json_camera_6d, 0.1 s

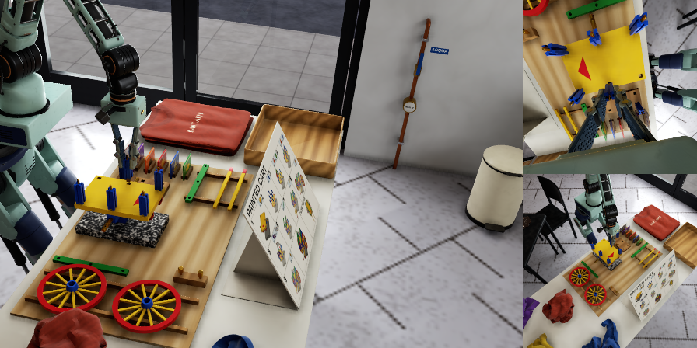R -351 -36 1553, -7 82 57, -98 -17 12, 17. Base. Camera 1070, 7 -82 -57
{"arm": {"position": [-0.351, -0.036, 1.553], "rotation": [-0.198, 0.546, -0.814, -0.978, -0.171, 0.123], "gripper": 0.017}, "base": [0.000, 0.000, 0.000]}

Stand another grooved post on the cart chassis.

{"arm": {"position": [-0.351, -0.034, 1.554], "rotation": [-0.198, 0.546, -0.814, -0.978, -0.172, 0.123], "gripper": 0.000}, "base": [0.000, 0.000, 0.000]}
